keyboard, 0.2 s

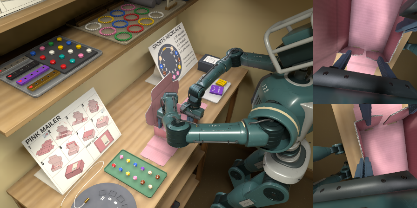R 174 1036 988, -13 97 -22, -84 1 54, 2. L 61 1016 949, -3 100 2, 83 4 -55, 77. Base. Camera 1098, 0 66 75, 100 0 0

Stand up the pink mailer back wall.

R> x2 L> d1 f5 s1 x10
